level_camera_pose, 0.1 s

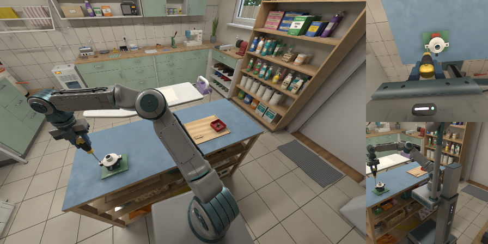R -453 459 329, 0 100 -6, 92 2 38, 31. Base. Head -18 44. Camera 710, 0 70 72, 100 0 0
R387615332500600494592502538031 B500500500 E500500

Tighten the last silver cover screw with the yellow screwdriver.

R386616332497600494599502490022
